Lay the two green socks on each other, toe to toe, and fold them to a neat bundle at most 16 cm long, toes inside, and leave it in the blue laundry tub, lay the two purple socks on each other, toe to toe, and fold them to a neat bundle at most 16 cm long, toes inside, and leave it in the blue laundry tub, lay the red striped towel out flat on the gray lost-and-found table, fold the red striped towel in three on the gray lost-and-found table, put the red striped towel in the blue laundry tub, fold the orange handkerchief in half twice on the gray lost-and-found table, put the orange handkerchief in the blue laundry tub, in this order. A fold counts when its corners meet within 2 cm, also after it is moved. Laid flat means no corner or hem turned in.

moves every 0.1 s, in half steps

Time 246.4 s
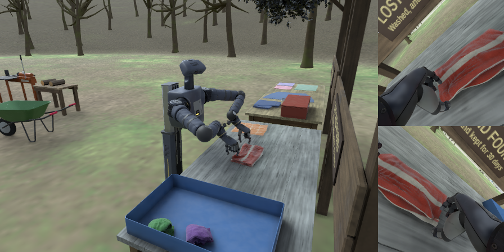C521 R571695630508600495585491449032t515514624i515579625m506544574r490540566l479539559e519634570 L602695680509600496414510551032t515485625i515421626m507456574r490460566l478461559e606629768

R512488482496498495500 L512486497496500495500
R508492488497500497500 L510492498e501490502
R504496494 L504496498499500498500
hold
hold
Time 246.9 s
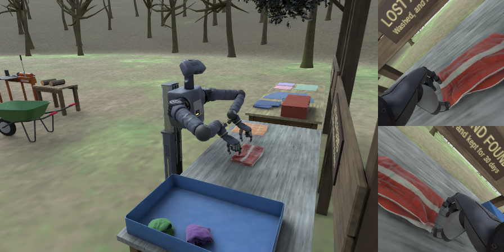C521 R573693627510599493585488449032t515514624i515579625m506544574r490540566l479539559e517633569 L604693679511599494415513551032t515485625i515421626m507456574r490460566l478461559e606628768

hold
R488510503505500507500
R479522502508502514500
R479530502508502514500e492506497
R480532504507500510500e493508499
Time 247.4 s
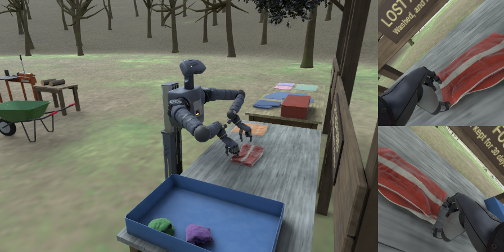C521 R569699627502600499586498448032t515514624i515579625m506544574r490540566l479539559e516634568 L604693679511599494415513551032t515485625i515421626m507456574r490460566l478461559e606628768

R480526509e496512500
R479516511
R477508512
R473506514
R473504514
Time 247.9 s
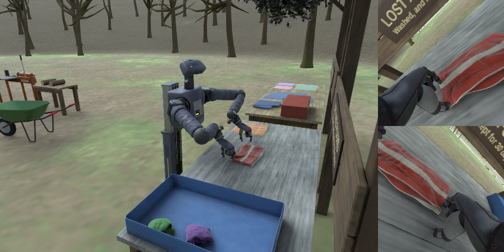C521 R562702631501600499586499449032t515514624i515579625m506544574r490540566l479539559e515638569 L604693679511599494415513551032t515485625i515421626m507456574r490460566l478461559e606628768

R475502513
R479492511
R488478507
R506470499499500498500e508478499
R527470491498500494500
